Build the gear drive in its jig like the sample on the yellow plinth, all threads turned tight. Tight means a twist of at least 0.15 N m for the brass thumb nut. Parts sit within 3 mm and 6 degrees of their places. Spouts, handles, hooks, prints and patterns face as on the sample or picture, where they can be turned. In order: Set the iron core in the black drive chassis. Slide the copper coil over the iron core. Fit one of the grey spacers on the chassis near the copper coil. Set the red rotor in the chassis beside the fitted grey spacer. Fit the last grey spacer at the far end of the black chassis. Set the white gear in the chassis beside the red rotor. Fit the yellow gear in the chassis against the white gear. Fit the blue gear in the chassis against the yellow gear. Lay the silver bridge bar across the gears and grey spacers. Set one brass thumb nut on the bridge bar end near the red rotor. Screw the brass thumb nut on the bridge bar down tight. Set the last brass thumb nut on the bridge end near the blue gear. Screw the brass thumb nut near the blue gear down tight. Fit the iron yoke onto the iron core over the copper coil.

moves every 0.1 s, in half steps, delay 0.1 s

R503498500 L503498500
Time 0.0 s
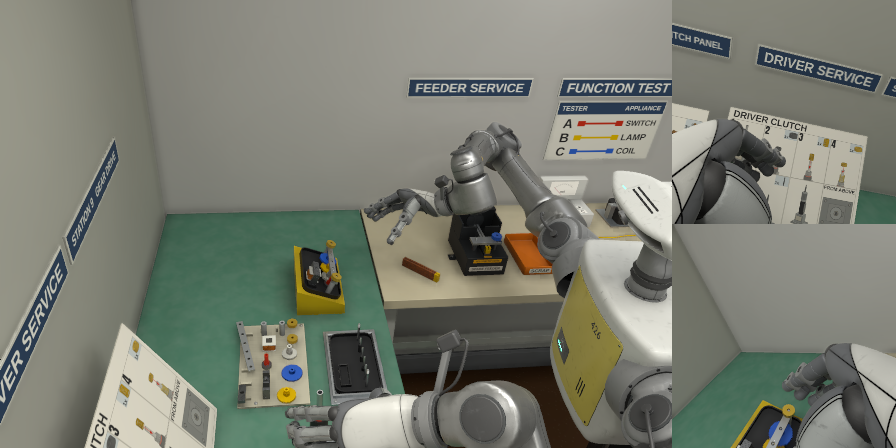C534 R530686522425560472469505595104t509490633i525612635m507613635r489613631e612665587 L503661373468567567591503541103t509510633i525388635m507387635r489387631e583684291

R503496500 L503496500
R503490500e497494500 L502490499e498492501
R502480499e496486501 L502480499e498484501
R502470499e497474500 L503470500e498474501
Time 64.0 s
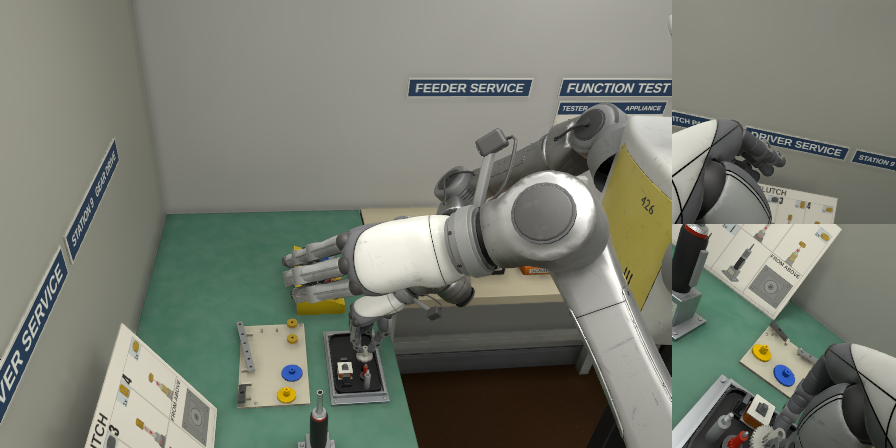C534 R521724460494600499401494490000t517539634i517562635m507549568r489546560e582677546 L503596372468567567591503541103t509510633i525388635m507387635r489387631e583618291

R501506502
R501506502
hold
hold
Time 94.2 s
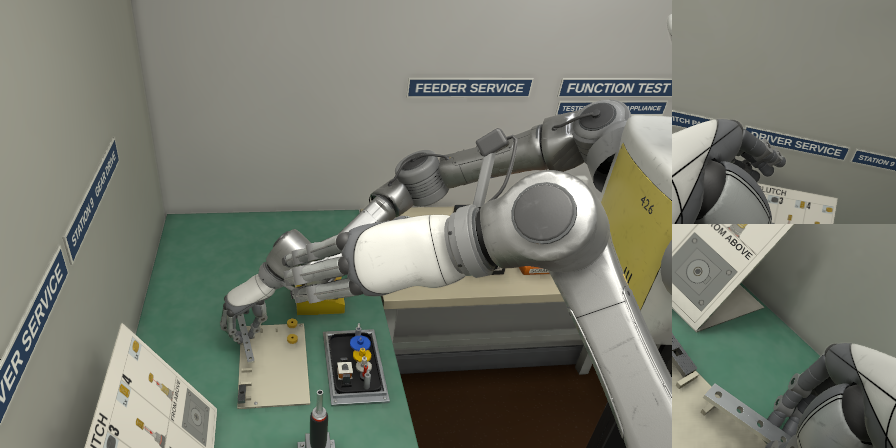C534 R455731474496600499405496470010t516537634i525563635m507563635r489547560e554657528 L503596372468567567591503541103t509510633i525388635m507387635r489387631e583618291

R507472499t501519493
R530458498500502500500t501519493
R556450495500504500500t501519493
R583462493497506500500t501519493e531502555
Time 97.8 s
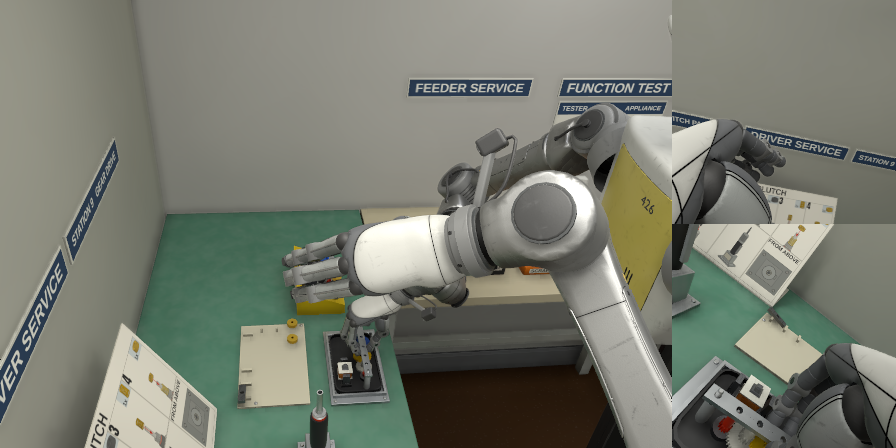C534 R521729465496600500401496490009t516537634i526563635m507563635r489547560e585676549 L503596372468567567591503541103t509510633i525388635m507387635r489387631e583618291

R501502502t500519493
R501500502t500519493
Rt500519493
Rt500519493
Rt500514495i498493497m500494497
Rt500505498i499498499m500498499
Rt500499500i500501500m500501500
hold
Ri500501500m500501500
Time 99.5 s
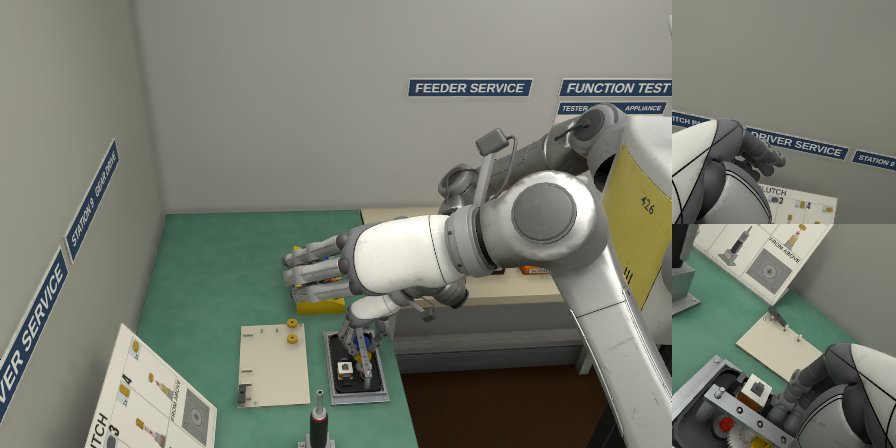C534 R520729465496600500401496490021t516532634i526569635m507569635r489544568e585676549 L503596372468567567591503541103t509510633i525388635m507387635r489387631e583618291

R473462512t499494500i500506500m500506500e475472508
R445458525r500500502e465458511
R418470536e462456511
R400488543e463460505
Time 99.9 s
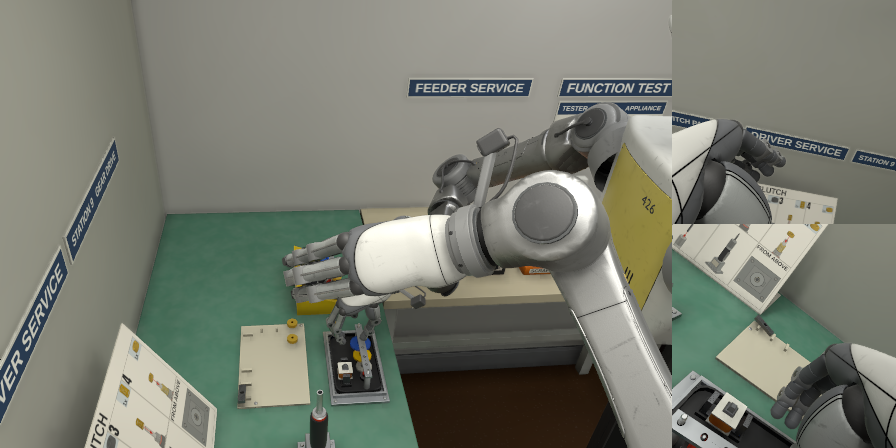C534 R510722469496600500401496490032t515526634i526575635m507575635r489544571e579669551 L503596372468567567591503541103t509510633i525388635m507387635r489387631e583618291

R394498545
R394500545500500500500
R401510541
R416522537
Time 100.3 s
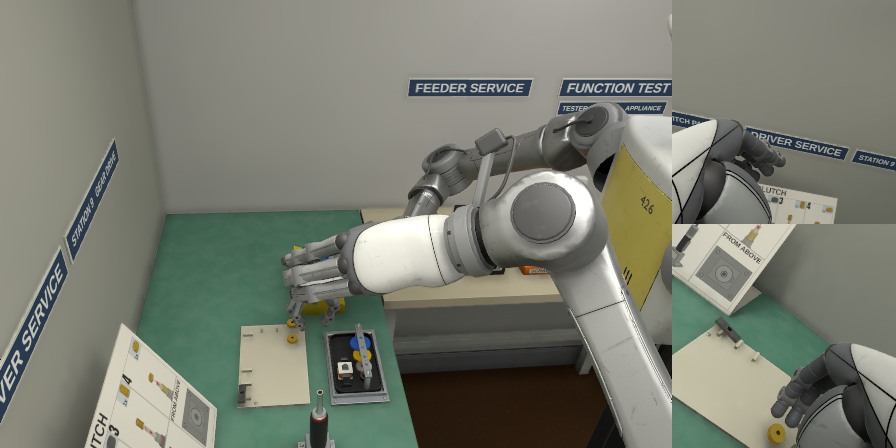C534 R488722478497600500401497490033t515526634i526575635m507575635r489544571e571663550 L503596372468567567591503541103t509510633i525388635m507387635r489387631e583618291

R450542524e485504479
R481552511e496516480
R498542504e504520483
R504522502e504514489
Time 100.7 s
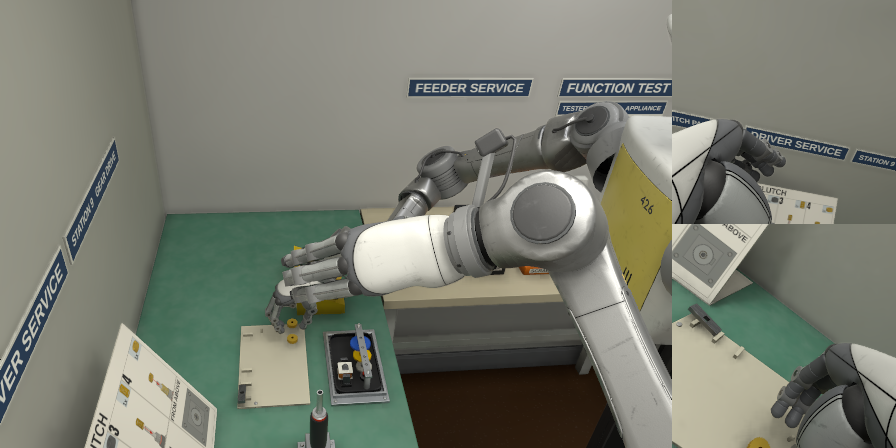C534 R481731481497600500401497490033t515526634i526575635m507575635r489544571e570665546 L503596372468567567591503541103t509510633i525388635m507387635r489387631e583618291

R503506500e500508494
hold
R503500500500498500500
hold
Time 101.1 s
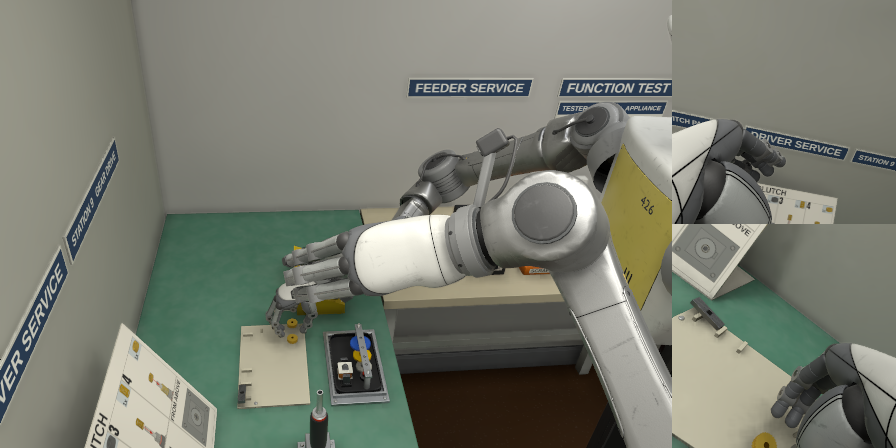C534 R481733481496600500401496490033t515526634i526575635m507575635r489544571e570666546 L503596372468567567591503541103t509510633i525388635m507387635r489387631e583618291

hold
R503506500
R501514502
R501520502
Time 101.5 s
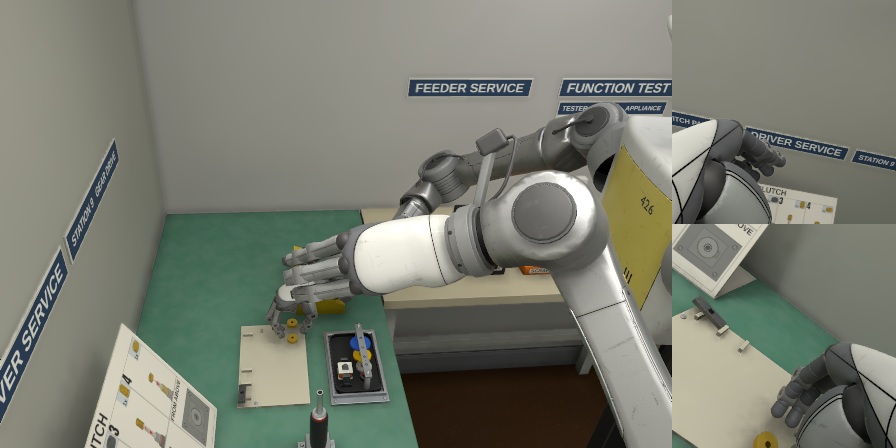C534 R481734481496600500401496489033t515526634i526575635m507575635r489544571e571666545 L503596372468567567591503541103t509510633i525388635m507387635r489387631e583618291

R501522502t500501500i500499500m500499500
R503520500t501504500i500496500m500495500
R503512500t501507500i500492500m500492500
R501504502t502510500i500490500m500490500
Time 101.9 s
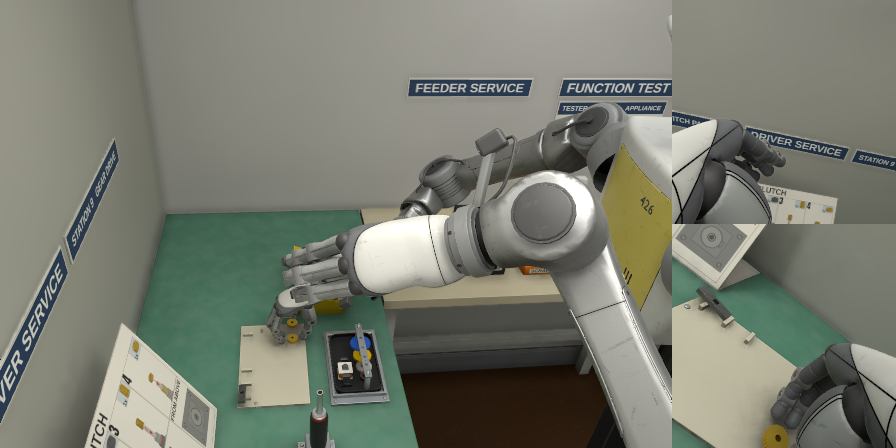C534 R481738481497600500401497489025t515530634i526571635m507571635r489544571e571668544 L503596372468567567591503541103t509510633i525388635m507387635r489387631e583618291

Rt499500500i500499500m499500500
Rt500504499i500499499m499499499r500500499
Rt500508498i499498499m500497498r500500497
Rt501511497i499495498m500494498
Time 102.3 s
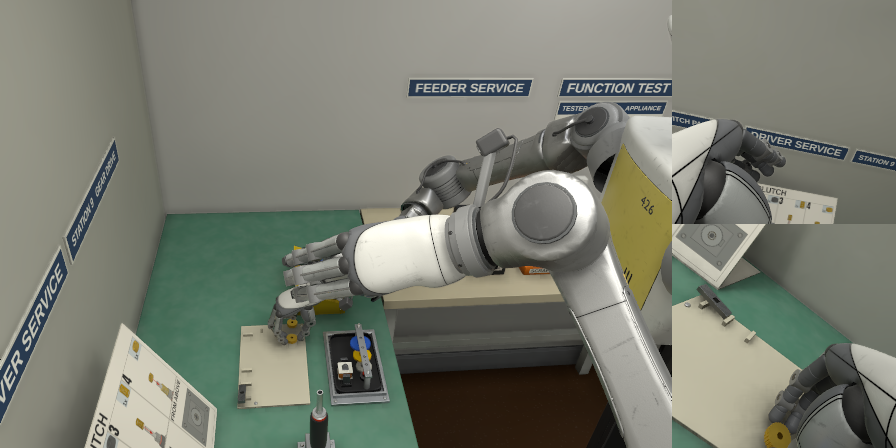C534 R481738481496600500401496489018t516533634i526568635m506568635r489544570e571669544 L503596372468567567591503541103t509510633i525388635m507387635r489387631e583618291

Rt500509498i499495499r500500497
R503492500t500508498r500500497
R503486500t500508498r500500497
R501472502t500509498r500500497
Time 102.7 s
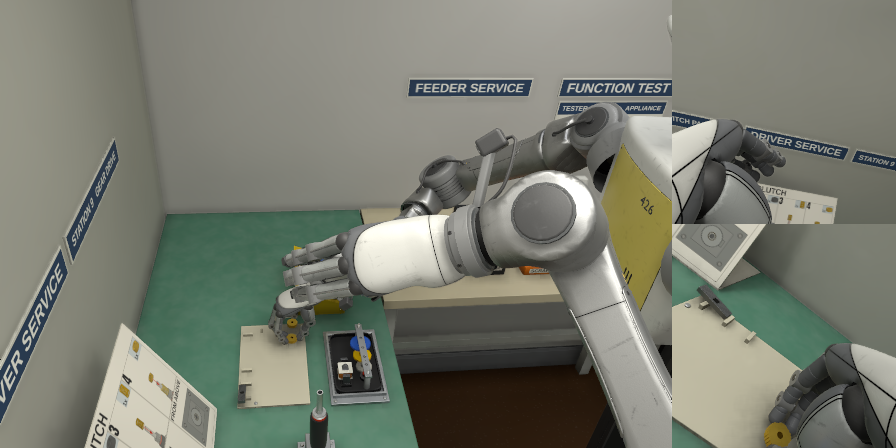C534 R481737481496600500401496489017t516534634i525567635m507567635r489544566e571668544 L503596372468567567591503541103t509510633i525388635m507387635r489387631e583618291

R501464502t500509498i499495499m500495499r500501497
R501470502t500509498r500501497
R503484503t500509498r500501497
R503492500t500509497
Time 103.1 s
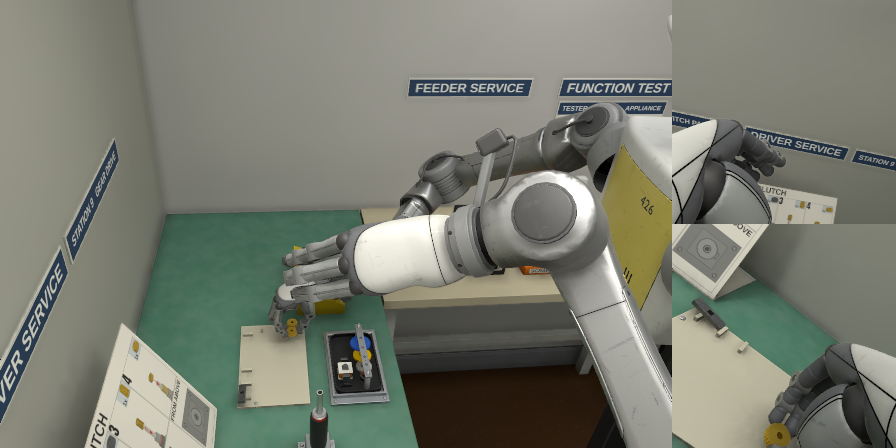C534 R481732481496600500401496489017t516534634i525567635m507567635r489545562e571666546 L503596372468567567591503541103t509510633i525388635m507387635r489387631e583618291

Rt500510497r500501498
Rt500510497
Rt500509498r500502499
R501496502t500509498
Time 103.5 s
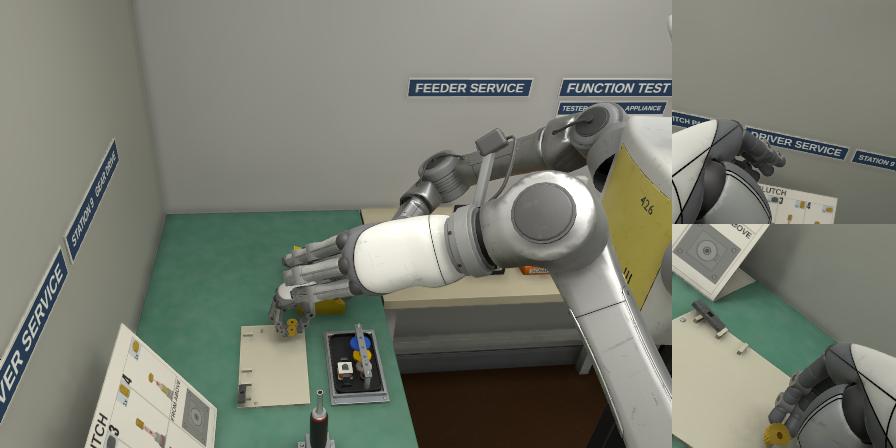C534 R481732481496600500401496489016t516534634i525567635m507567635r489546560e571666546 L503596372468567567591503541103t509510633i525388635m507387635r489387631e583618291

R501484502t500509498
R506470500t500509497
R516452491t500509497e493478511
R533440477t500509497e495478512
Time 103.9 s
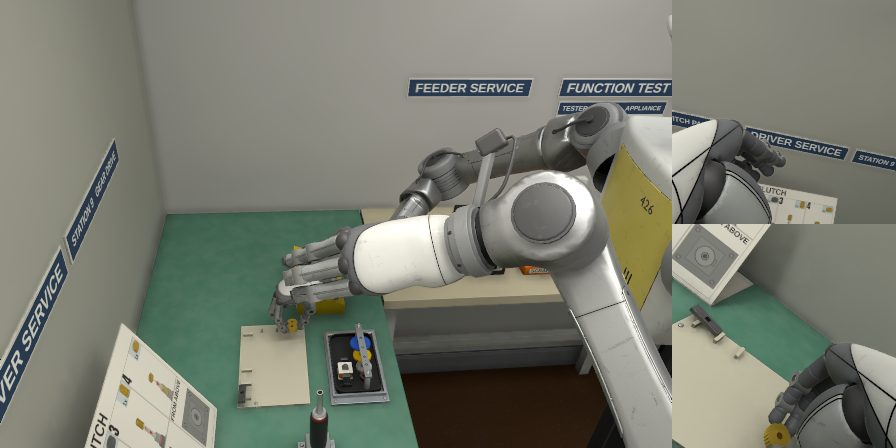C534 R483725479496600500401496489017t516534634i525567635m507567635r489547560e570663548 L503596372468567567591503541103t509510633i525388635m507387635r489387631e583618291

R556450458t500509498e500494506
R576472444t500509498e506514495
R586490435500500500500t500509498e510528484
R588496434t500509497e510534478
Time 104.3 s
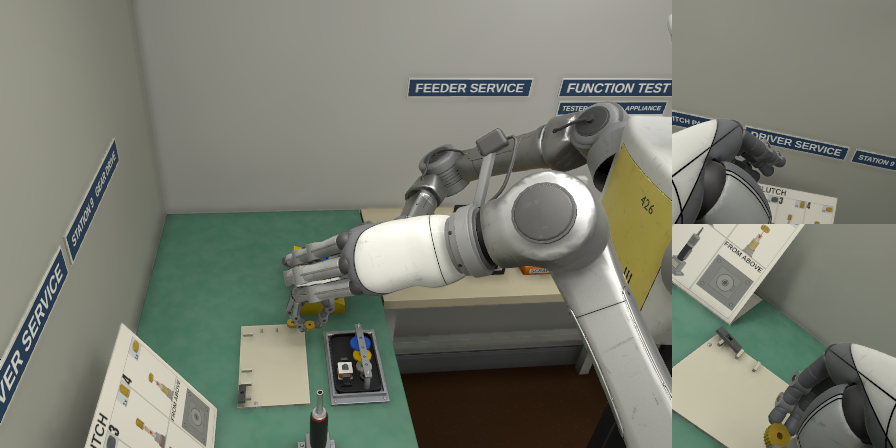C534 R496719469496600500401495489017t516534634i525567635m507567635r489547560e572665548 L503595372468567567591503541103t509510633i525388635m507387635r489387631e583618291

R588502434t500509497e511538473
R588500434t500509497e508538467
R585502436500500500500t499509498i500496499e509538464
R579504441t499509498e507536462
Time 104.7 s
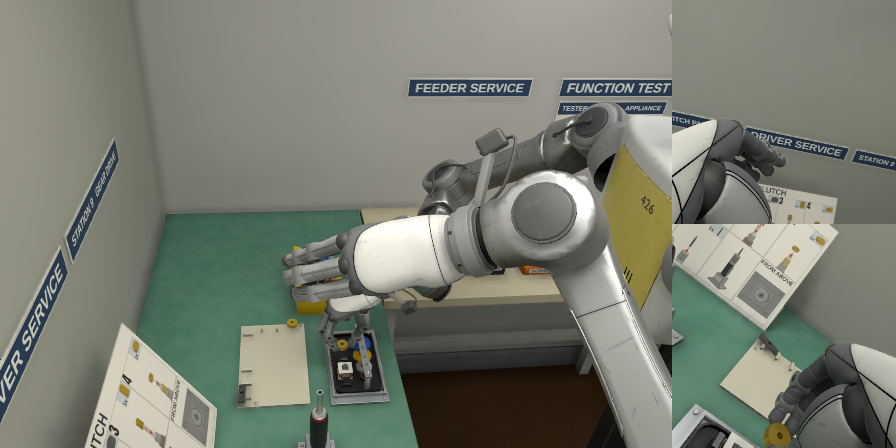C534 R513720456495600500401495490017t516534634i525567635m507567635r489547560e574673542 L503596372468567567591503541103t509510633i525388635m507387635r489387631e583618291

R562506453t499509498e507530468
R544508468499500498500t499509498e506522476
R522508486t499509498
R507506496t499509498
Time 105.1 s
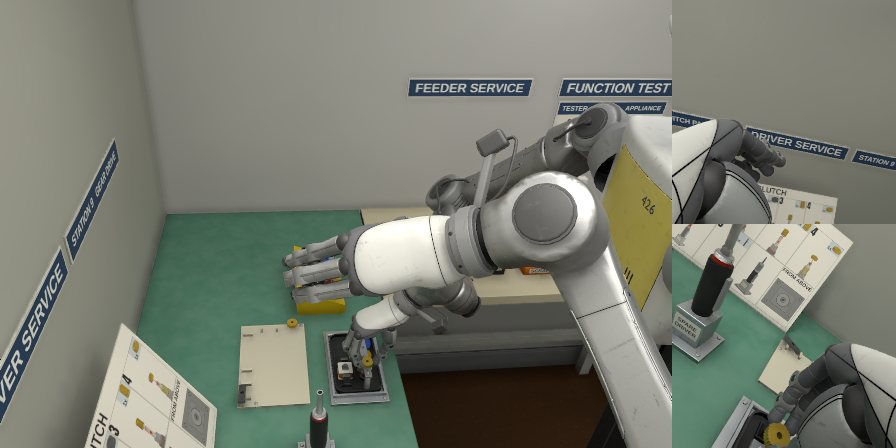C534 R523721448495600499401495490017t516534634i526567635m507567635r489547560e576678537 L503596372468567567591503541103t509510633i525388635m507387635r489387631e583618291

R501504502t499509497
Rt499509497
Rt499509497m500495498
Rt499509498
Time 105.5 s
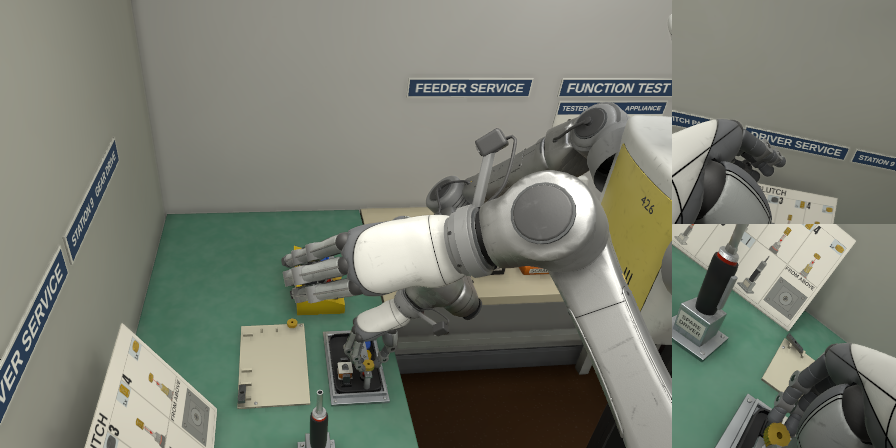C534 R523722448496600499401496490016t516534634i526567635m507567635r489547560e576678536 L503596372468567567591503541103t509510633i525388635m507387635r489387631e583618291

Rt499509498
R503500503t499509498
Rt499509497
R503504503t499509497
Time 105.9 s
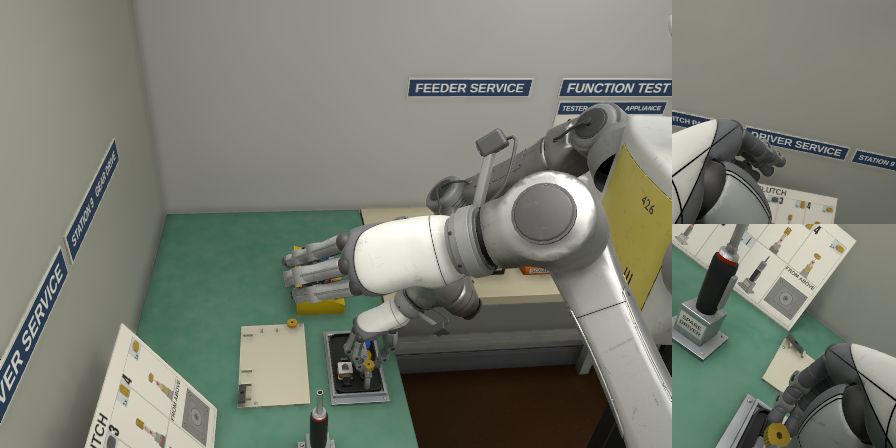C534 R523722448496600499401496490016t516534634i526567635m507567635r489547560e576678536 L503596372468567567591503541103t509510633i525388635m507387635r489387631e583618291

R503504503t499509497
R501506502t499509498
R501506502t499509498
R501506502t499509498
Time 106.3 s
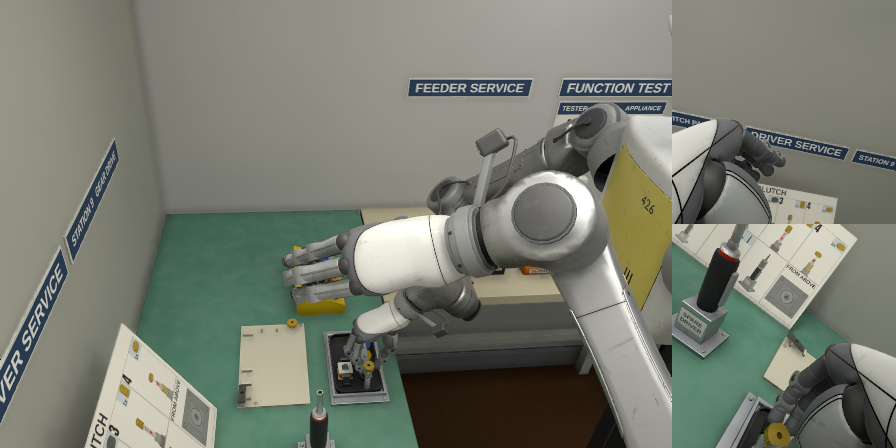C534 R523724448496600499401496490017t516534634i526567635m507567635r489547560e577679536 L503596372468567567591503541103t509510633i525388635m507387635r489387631e583618291

R503506503t499509498
R504506502t499509497
R503506500t499509497
Rt499509497
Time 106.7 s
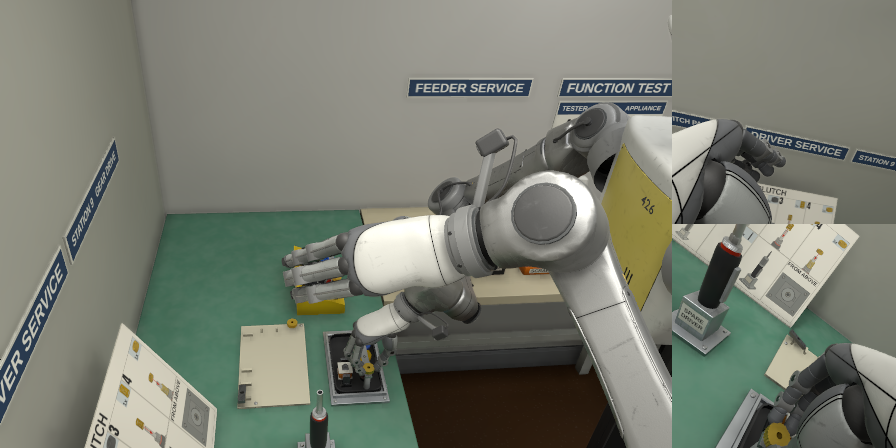C534 R523725448496600499401496490016t516534634i526567635m507567635r489547560e577679536 L503596372468567567591503541103t509510633i525388635m507387635r489387631e583618291

Rt499509498
Rt499509498
Rt499509498
Rt500512496i499495498m499494497e490492501
Rt500513496e462462508
Rt500515496i499493498m500492497e438430513
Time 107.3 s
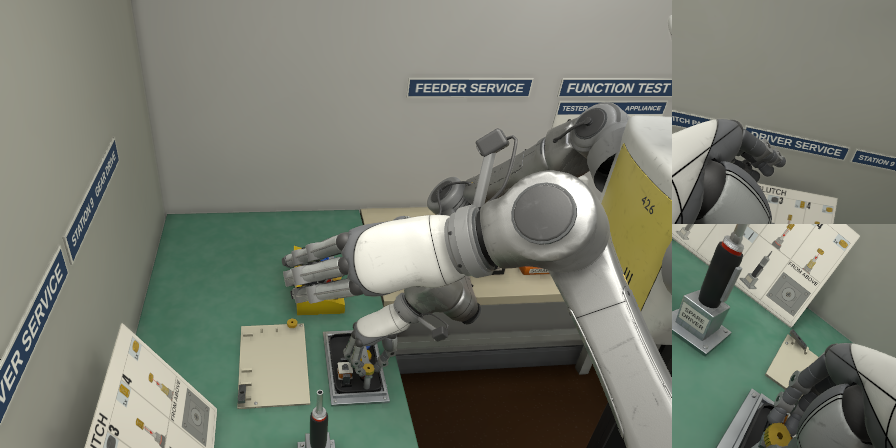C534 R523725448495600499401495490016t516534634i526567635m506567635r489547560e574677537 L503596372468567567591503541103t509510633i525388635m507387635r489387631e583618291

Rt500514496e427414509
Rt500514496e425408501
Rt500514496e427406491
Rt500515496e430404483
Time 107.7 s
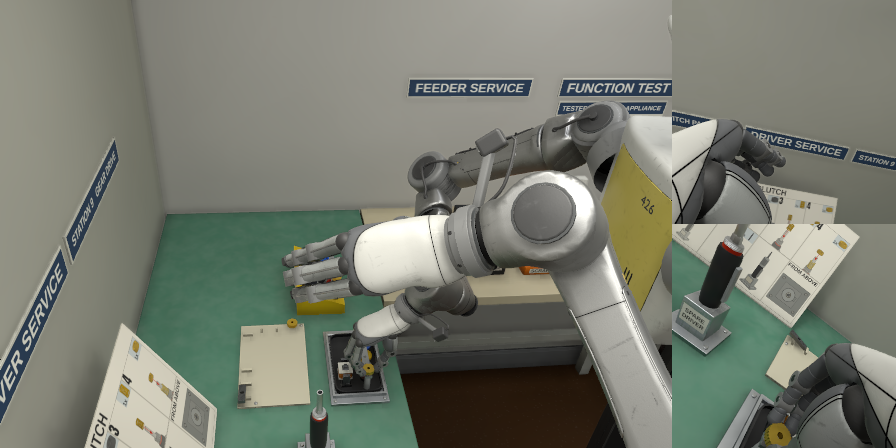C534 R523725448495600499401495490016t516534634i526566635m507566635r489547560e560658538 L503596372468567567591503541103t509510633i525388635m507387635r489387631e583618291

Rt500515496e434404475
Rt500515495e438404464
Rt500515495e443404457
Rt500515495e448406447
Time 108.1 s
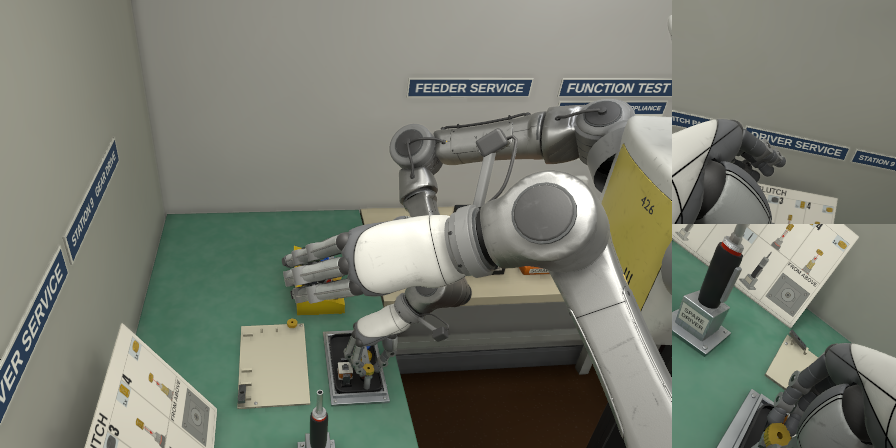C534 R523725448495600499401495490015t516534634i526566635m507566635r489547560e547639532 L503596372468567567591503541103t509510633i525388635m507387635r489387631e583618291

R501498502502502499500t500514496e453408441
R501498502502532499500t500514496e466452435
R500498500499572498500t500514496e483514433
R502498499500600500500t500515496e494554431
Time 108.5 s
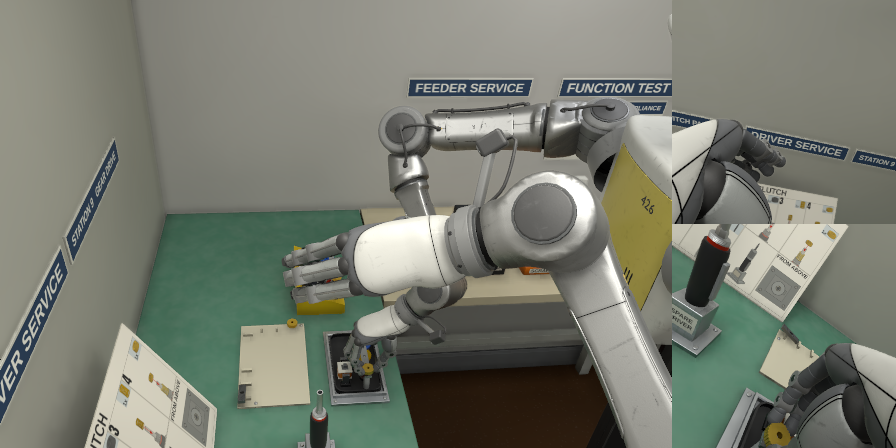C534 R522725448496600500403496523016t516534634i526566635m507566635r489547560e540630520 L503596372468567567591503541103t509510633i525388635m507387635r489387631e583618291

R502498499502608499500t500515495i499494498
R502500499502608499500t500515495e506562432
R502500499502608499500t500514496i499495499m499494498e506552432
R503498497503586500500t500506498i499498499m500497499
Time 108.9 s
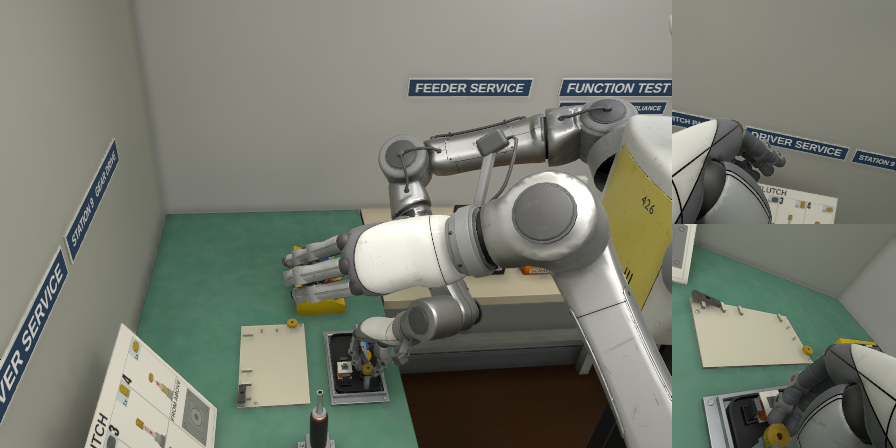C534 R522725448497600502438497579016t516534634i526566635m507566635r489547560e541641507 L503596372468567567591503541103t509510633i525388635m507387635r489387631e583618291

R502498499503552500500t500500501i500501500m501500500
R503500500500524500500t500499500m501500500
Rt500499500m500501500
R504500502500502500500i500501500
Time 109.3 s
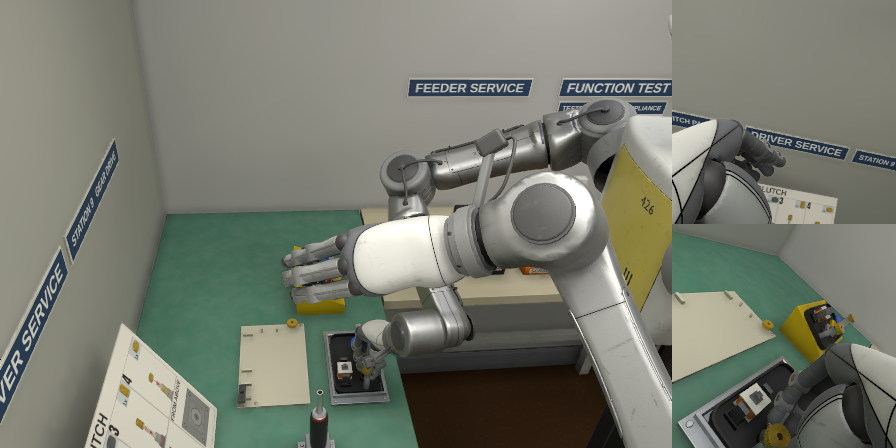C534 R522725448498600503459496591019t515532634i526567635m507568636r489547560e542646504 L503596372468567567591503541103t509510633i525388635m507387635r489387631e583618291

Rt500498500i500502500m500502500
Rt499495500i500507500m500506500r500499502
Ri499507500r500498505
Ri499505500r500499506
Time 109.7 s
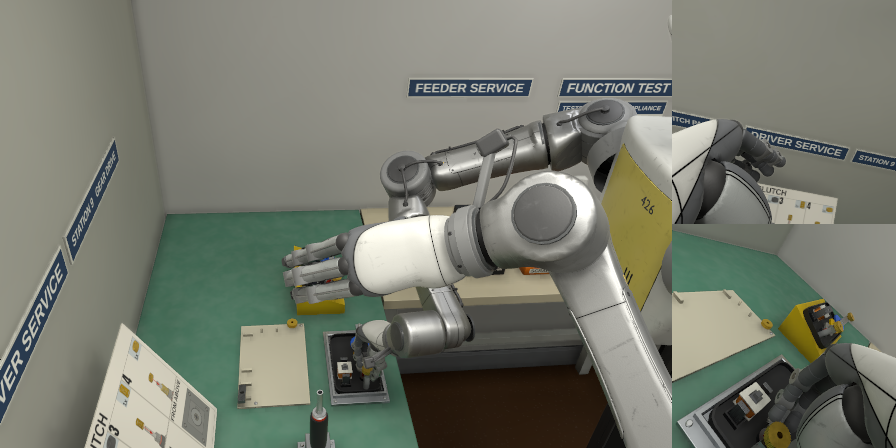C534 R522726448498600504459496591030t515527634i526574635m507573636r489545564e542646504 L503596372468567567591503541103t509510633i525388635m507387635r489387631e583618291

Rt500499500i500501500r500499506
R501494502500494500500r500499505
R501486502500476500500r500498504e491474508
R501478502499450498500r500499503e487456522
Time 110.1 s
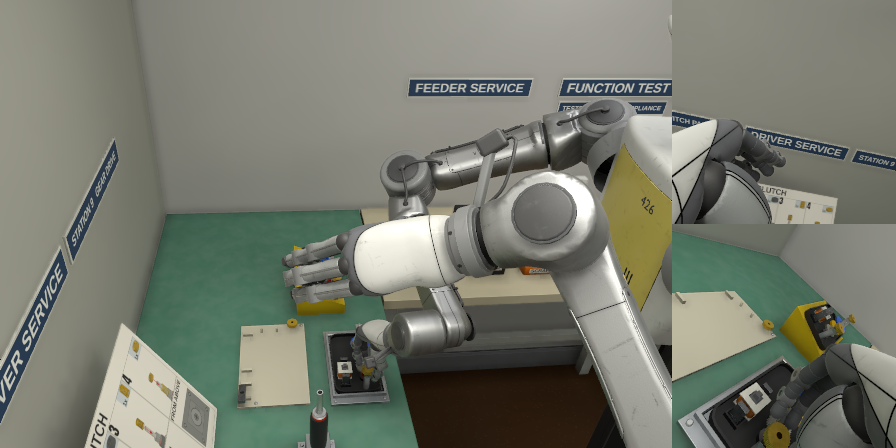C534 R522724448498600504453496588031t515527634i526574635m507574636r489544569e541644504 L503596372468567567591503541103t509510633i525388635m507387635r489387631e583618291

R500482503499422498500r500499502e487444537
R503490503500402500500e489438549
R504496505498392501500e494434558
R504498505497390500500
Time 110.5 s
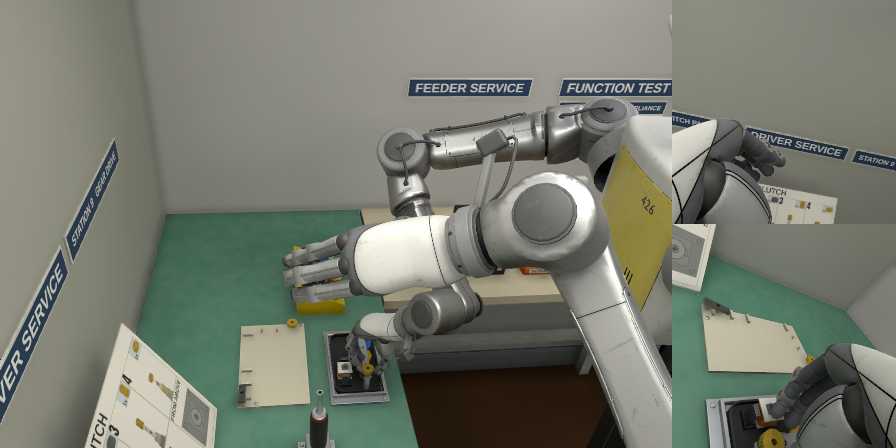C534 R522722448497600502409496542031t515527634i526574635m507574636r489543571e539631513 L503596372468567567591503541103t509510633i525388635m507387635r489387631e583618291

R504498505499388498500e507436573
R504498505500390500500e510438568
R501498504497390500500
R500498503496390498500e520452567
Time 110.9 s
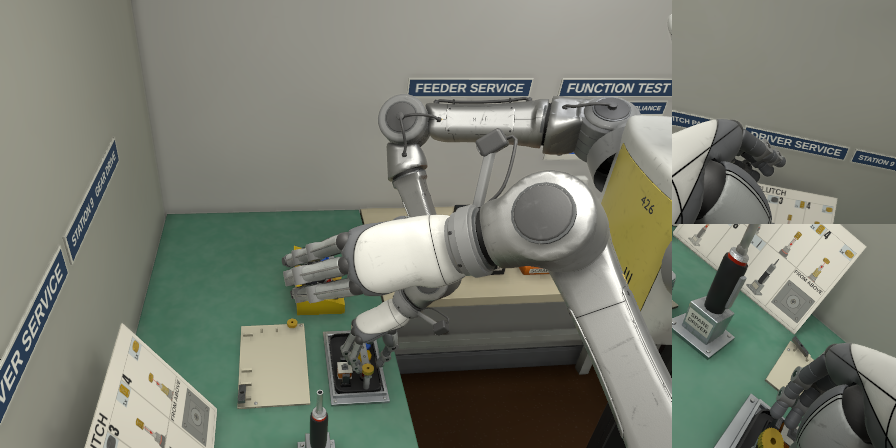C534 R522722448496600499410496456031t515527634i526574635m507574636r489543571e541619527 L503596372468567567591503541103t509510633i525388635m507387635r489387631e583618291

R501498504497390500500
R501498504499390498500
R500500506499390498500
R498498507499390498500
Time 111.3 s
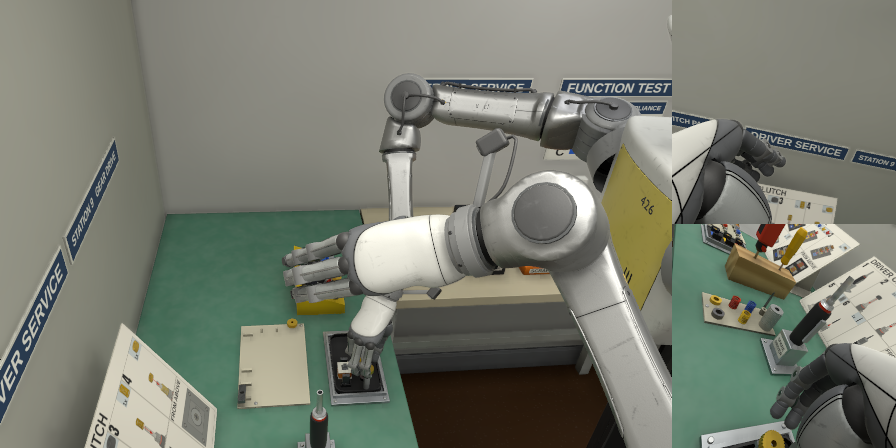C534 R523722448498600497460497409031t515527634i526574635m507574636r489543571e544615536 L503596372468567567591503541103t509510633i525388635m507387635r489387631e583618291

R498498507499390498500
R497498505500390497500
R497498503500390497500
R499498498500390497500
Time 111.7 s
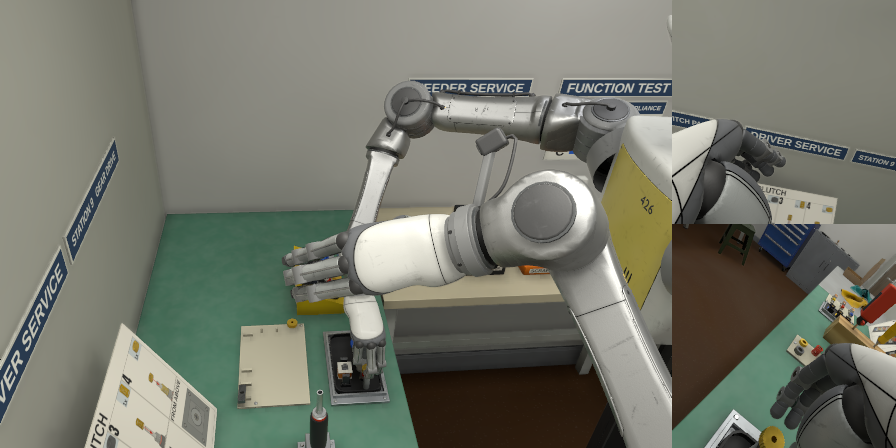C534 R522722449500600497537497407031t515527634i526574635m507574636r489543571e543620532 L503596373468567567591503541103t509510633i525388635m507387635r489387631e583618291

R499498498500390497500
R500498497502390499500
R500500497502390499500
R500502497502400499500
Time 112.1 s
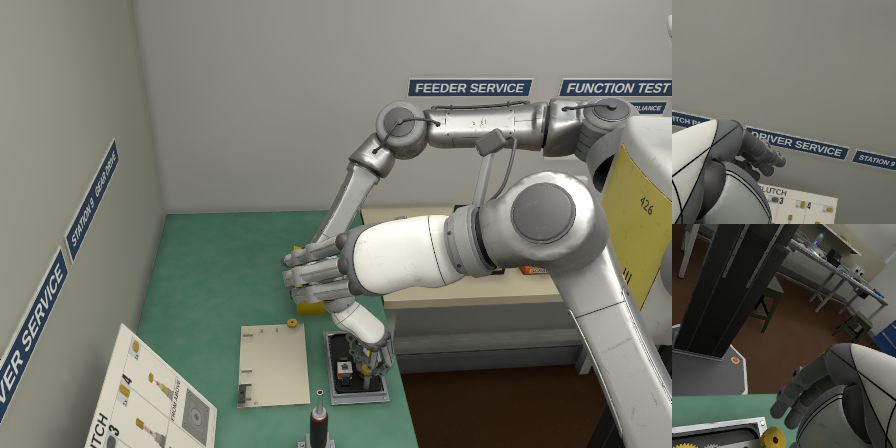C534 R522723449503600498592497462031t515527634i526574635m507574636r489543571e537623511 L503596372468567567591503541103t509510633i525388635m507387635r489387631e583618291

R500512497502430499500
R500516497501462502500t500503500i500498500m500497500
R503512500501484502500t501505500i500495500m500494500
Rt501505500i500492500
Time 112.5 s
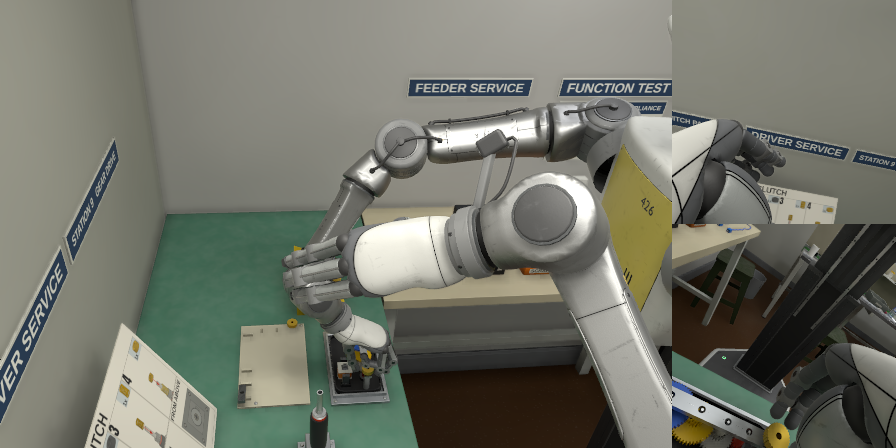C534 R522725448503600499600497495026t515529634i526572635m507571636r489543571e536626500 L503596372468567567591503541103t509510633i525388635m507387635r489387631e583618291

Rt501505500i500495500m500494500
Rt501504500i499495500m500495500
Rt501504500m500499499
Rt500504498i499498499m500497498
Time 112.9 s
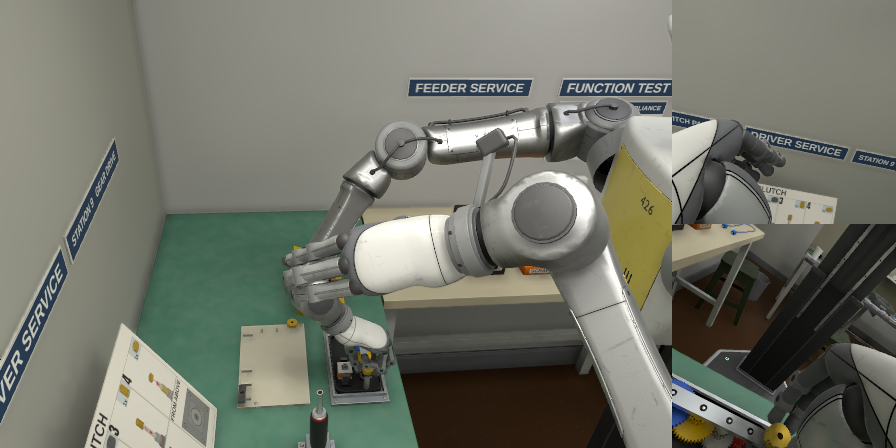C534 R522725448503600500600497496018t516533635i526567636m507568636r489543571e536626499 L503596372468567567591503541103t509510633i525388635m507387635r489387631e583618291

Rt501510497i499495498m499494497r500500497
Rt501510497
Rt500510498r500500497
R503498503500508500500t500509498r500500497
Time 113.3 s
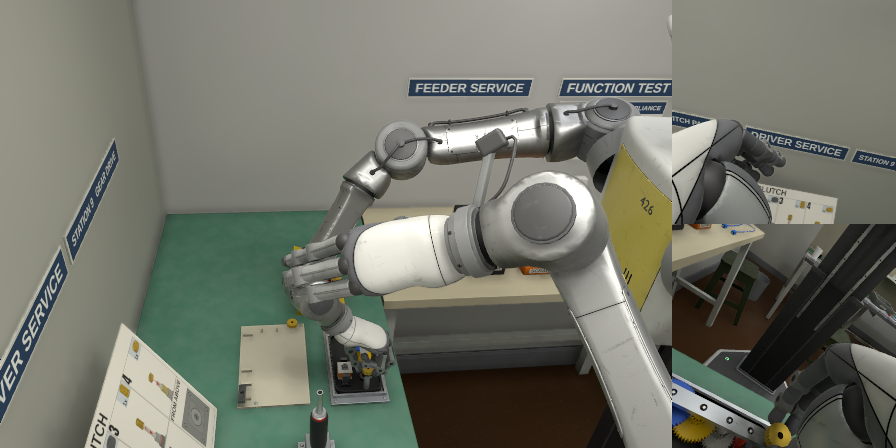C534 R522725448503600500600497496016t516534634i526566635m506567635r489543568e536626499 L503596372468567567591503541103t509510633i525388635m507387635r489387631e583618291

R503498503500526500500t500509498r500500497
R503500503500550500500t500509497r500500497
R503500503500580500500t500509497r500501497
R503500503498600501500t500510497i499494498r500501497
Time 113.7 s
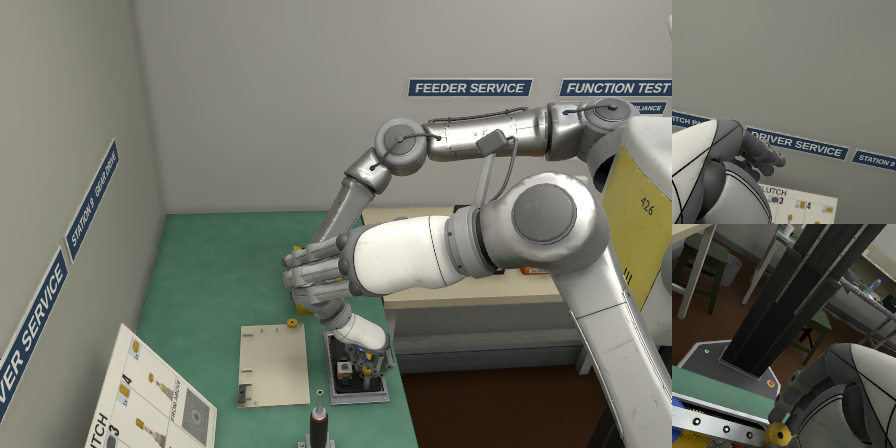C534 R522726448503600500593497462016t516534634i526566635m506567635r489544565e537626509 L503596372468567567591503541103t509510633i525388635m507387635r489387631e583618291

R501498504497608500500t500511497m500494498r500501497
R504498505497610500500t500513496i499493498m500493497
R503500503498610501500t500514496m500492497r500501498
R503500503498610501500t500514496
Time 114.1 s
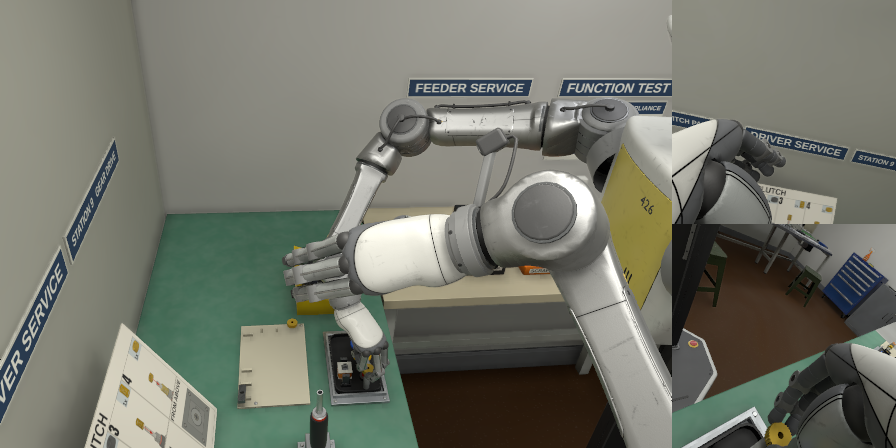C534 R522726448502600498539497408016t516534634i526566635m507567635r489545561e543625530 L503596372468567567591503541103t509510633i525388635m507387635r489387631e583618291

R504498502498608501500t500514496r500502499
R504498502498608501500t500514496
R504498499497610503500t500514496m500493497e495466497
R504498499497610503500t500514496
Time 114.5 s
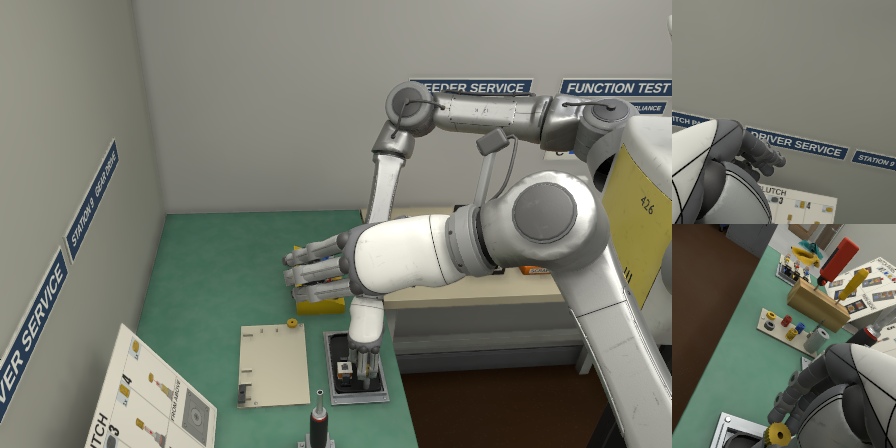C534 R522726448499600497462497407016t516534634i526565635m507566635r489547560e545618536 L503596372468567567591503541103t509510633i525388635m507387635r489387631e583618291

R503498500498608501500t500515495
R503500500501610502500t500515495
R504500499503610500500t500515495m499494498e481536443
R504500499503608500500t500515496e482548432
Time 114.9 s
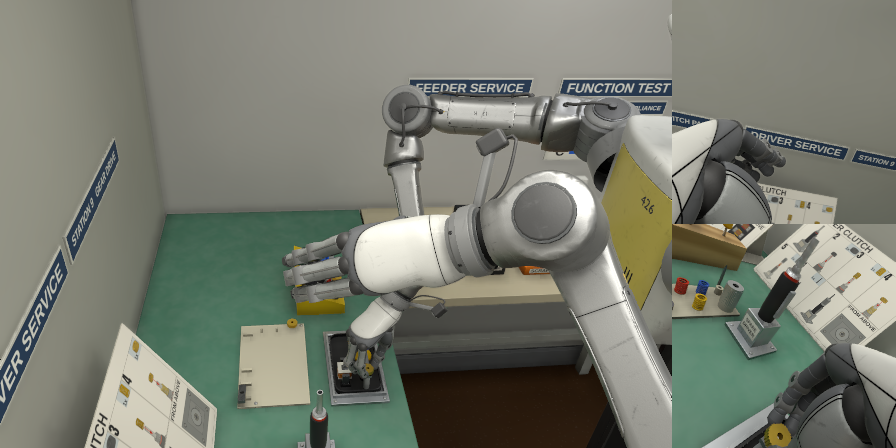C534 R522726448498600498405497470016t516534634i526565635m507566635r489547560e542621529 L503596372468567567591503541103t509510633i525388635m507387635r489387631e583618291

R502500499504608502500t499515496e485556426
R502500499504608502500t499515496e491564427
R503500500503610503500t499515495e497568429
R503500500501600502500t500510497i499496499m500496498
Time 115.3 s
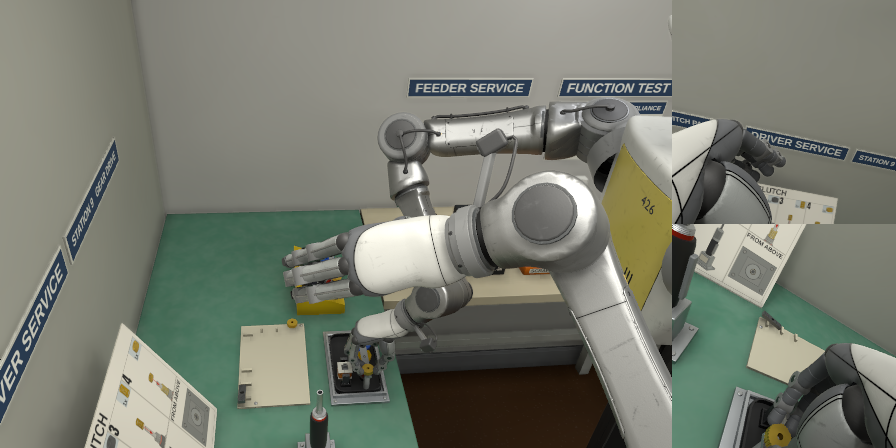C534 R522726448497600500407497537016t516533634i526565635m506566635r489547560e540634516 L503596372468567567591503541103t509510633i525388635m507387635r489387631e583618291

R503498500503570500500t500502500i500499500m500499500
R501498502503538500500t500499500i500501500m500501500
R502500499503516500500e499506483
Rt500499500i500501500m500501500
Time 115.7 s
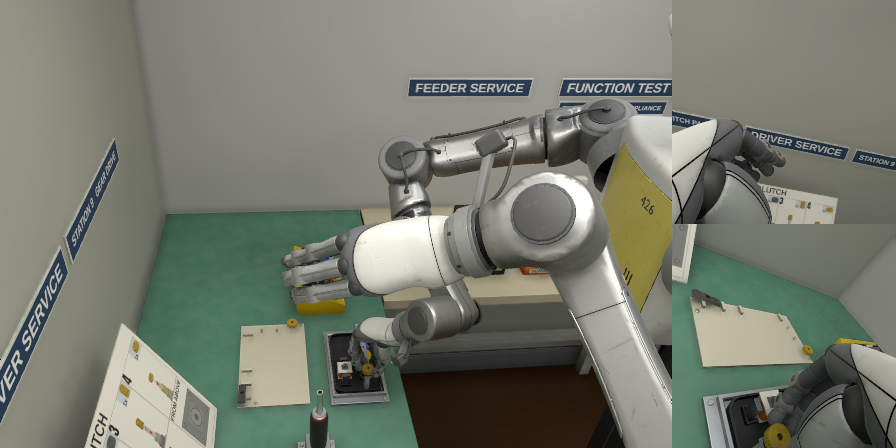C534 R522726448498600502426497567019t515532634i526566635m506567636r489547560e541640510 L503596372468567567591503541103t509510633i525388635m507387635r489387631e583618291

Ri500501500
R501498502t499496500i500504500m500503500
Rt499495500i500507500m500507500r500498504
Rt499497500m500507499r500499506
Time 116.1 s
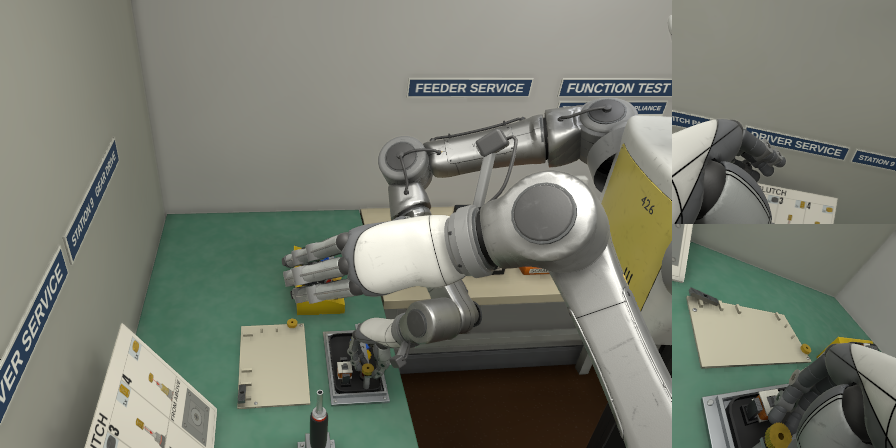C534 R522726448498600503426496567026t515528634i526570635m506571636r489546561e540640509 L503596372468567567591503541103t509510633i525388635m507387635r489387631e583618291

Rm500504500r500499506
R503496503498494501500r500499506
R504486502498474501500m500499500r500498505
R504478502500448500500e492454531
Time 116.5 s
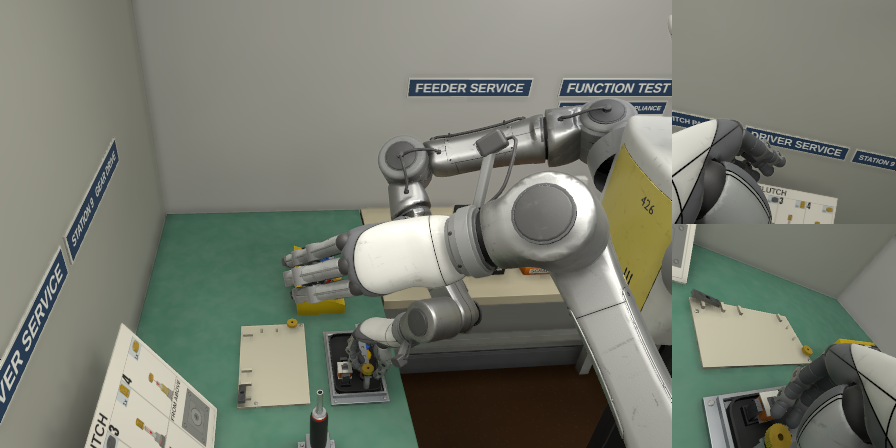C534 R522725448497600502421496561031t515527634i526574635m506575635r489544570e540638511 L503596372468567567591503541103t509510633i525388635m507387635r489387631e583618291

R504482505500420500500e493438545
R502490506500400500500e499432561
R502496506499392498500e507436570
R501498504499390498500e512440571
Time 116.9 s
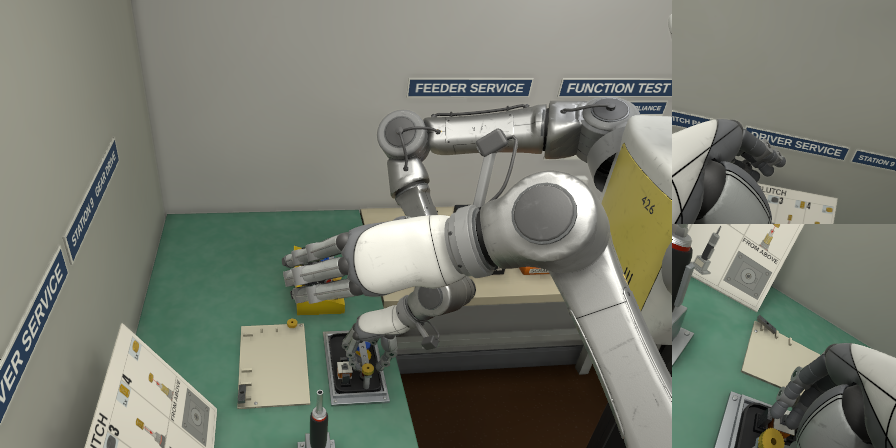C534 R522722448496600501400496500030t515527634i526574635m506574635r489543571e540625522 L503596372468567567591503541103t509510633i525388635m507387635r489387631e583618291

R503498503497390500500e517444570
R503498503497390500500
R501498504499390498500
R501498504499390498500
